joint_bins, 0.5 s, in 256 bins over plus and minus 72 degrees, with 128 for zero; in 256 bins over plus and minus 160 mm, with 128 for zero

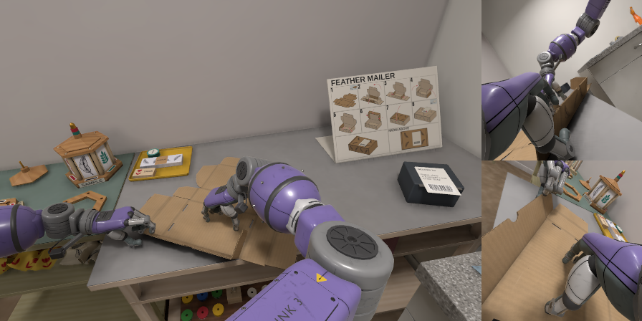R joints 106 31 -86 79 105 -55 -51, 554 -33 17, 1 0 -100, 4 100 0, 50, tips 15 3 124, 15 93 126, 6 44 69, -10 41 61. L joints 46 66 -44 112 151 -27 -102, 433 118 35, 27 -61 -74, -29 68 -67, 30, tips 16 -16 107, 16 -77 108, 6 -44 74, -10 -40 66. Torso joints 333. Base. Camera 146 -297 558, 75 34 -57, 37 -93 -7

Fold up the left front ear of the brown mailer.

128 128 128 128 128 128 128 138 128 127 128 128 128 128 128 128 130 128 128 129 146 123 124 117 115 110 146 79 128 128 128 128 128 128 128 128 128 128 128 128 128 128 128 128
